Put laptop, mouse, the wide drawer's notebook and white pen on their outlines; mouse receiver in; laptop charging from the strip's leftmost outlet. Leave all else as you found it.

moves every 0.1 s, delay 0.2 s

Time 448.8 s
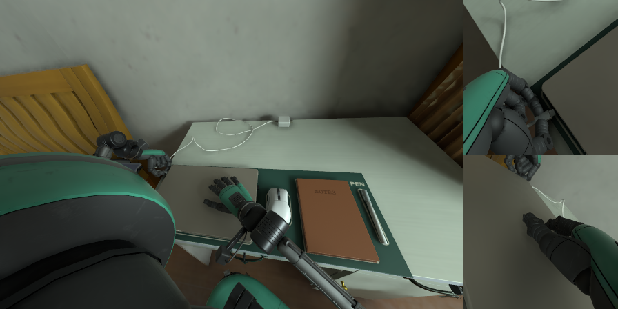C544 R481614312478591535446459574024t568588586i531622614m506632620r480623615l456604600e565594220 L417611349509595469468473409000t518464606i519443608m507455562r490457556l478458551e399576261 E539535

Ri500491505
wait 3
Ri499491504r500495503
hold
L499502502
hold
Rr500495503 L500501501
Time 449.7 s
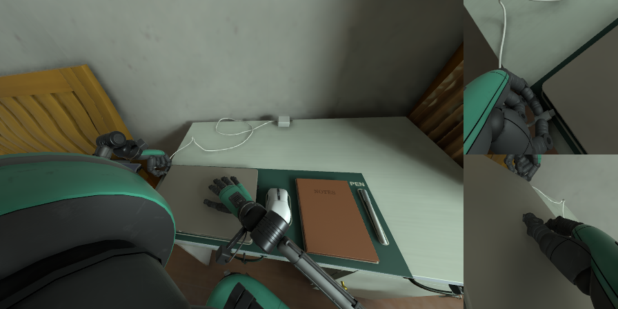C544 R481614312477591534446459574024t568588586i531622614m506632620r480623615l456604600e565594220 L417611349509595469468473409000t518464606i519443608m507455562r490457556l478458551e399576261 E539535

hold
Rm501465512r500496503
L500501501504495501500
L500500500508489502500
L499499499507486504500
Rr501495503 L500499499503486504500
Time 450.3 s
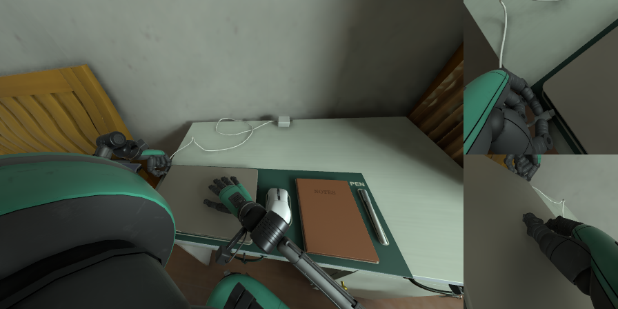C544 R481614312477591535446459574024t568588586i531622614m505632620r480623616l456604600e565594220 L417611349509596473472476407000t518464606i519443608m507455562r490457556l478458551e400578258 E539535

L501501500501491503500
L502502500
hold
Rr501495502
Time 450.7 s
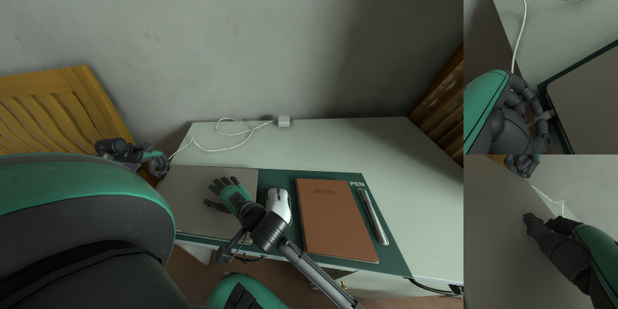C544 R481614312477591535446459574024t568588586i531622614m505632620r480623616l456604600e565594220 L417611349509597479488480403000t518464606i519443608m507455562r490457556l478458551e402579254 E539535

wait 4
Rm502465512
Rr501496503
hold
Ri500492505
Rr501496502
hold
L501501501
Ri500492504
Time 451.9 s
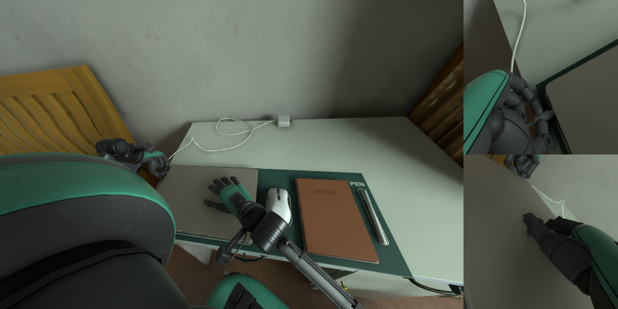C544 R481614312477591535446459574024t568588586i531623614m506632620r480623615l456604600e565594220 L417611349509597479488480403000t518464606i519443608m507455562r490457556l478458551e401579254 E539535

hold
hold
Ri499491504
hold
Rr500496502
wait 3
L501501501
hold
hold
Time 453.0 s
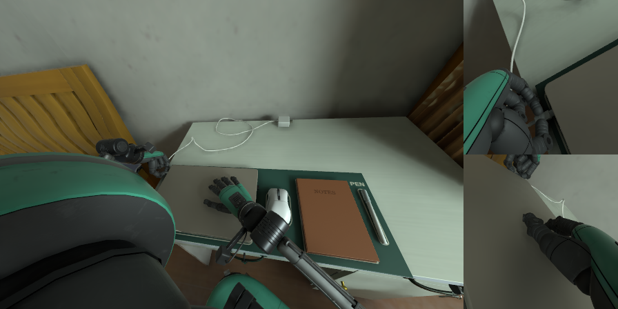C544 R481614312477591535446459574024t568588586i531622614m506632620r480623615l456604600e565594220 L417611349509597479488480403000t518464606i519443608m507455562r490457556l478458551e402579254 E539535

Rr500496502
hold
hold
Ri500492504
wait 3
Lt501493496
hold
Rm501465512
Ri499492503
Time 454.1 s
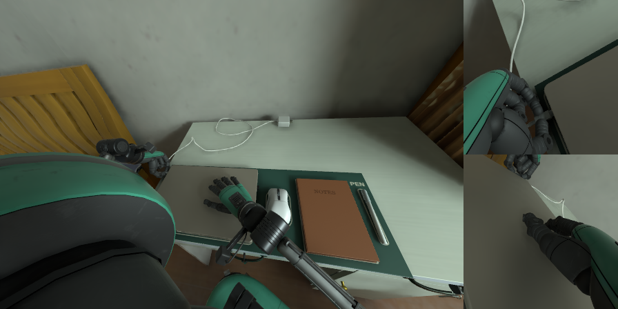C544 R481614312477591535446459574024t568588586i531622614m506632620r480623615l456604600e565594220 L418611349509597479488480403000t518464606i519443608m507455562r490457556l478458551e402579254 E539535

hold
L501501501
hold
Ri499492504
Ri499492505r501497502
hold
Ri499493505
hold
Ri500492504
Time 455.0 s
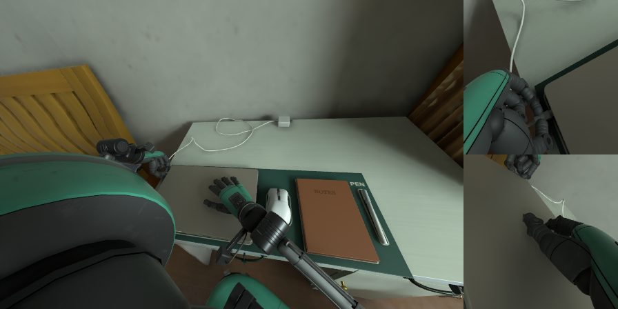C544 R481614312477591535446459574024t568588586i531623614m505632620r480623615l456604600e565594220 L418611349509597479488480403000t518463606i519443608m507455562r490457556l478458551e402579254 E539535

hold
L500500501
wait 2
L500501501
hold
Rr500497502
hold
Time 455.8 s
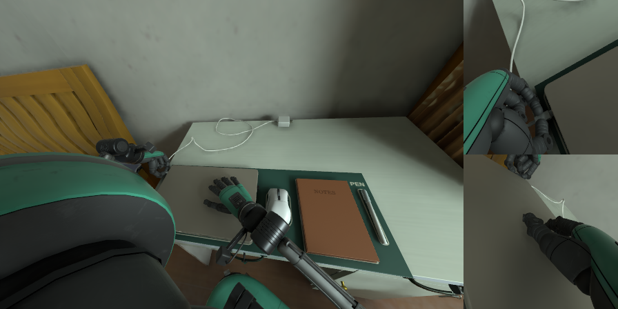C544 R481614312477591535446459574024t568588586i531622614m506632620r480623615l456604600e565594220 L418611348509597479488480403000t518463606i519443608m507455562r490457556l478458551e402579254 E539535

hold
hold
L500501501
hold
Ri499493503
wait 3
L500501500
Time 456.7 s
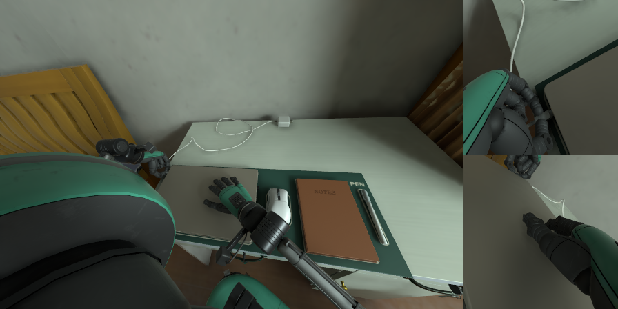C544 R481614312477591535446459573024t568588586i531622614m505632620r480623615l456604600e565594220 L418611348509597479488480403000t518463606i519443608m507455562r490457556l478458551e402579254 E539535

hold
Ri500493504
Rr501496501
hold
hold
